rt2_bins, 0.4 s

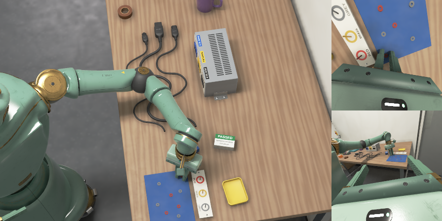R 415 -109 1019, 27 96 -7, 96 -26 5, 110. L 581 366 817, 7 -25 -97, -96 -29 0, 16. Camera 1078 -168 2593, -35 34 -87, 74 67 -3

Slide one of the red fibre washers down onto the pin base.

0 128 128 128 128 128 128 0 128 128 128 128 128 128 226
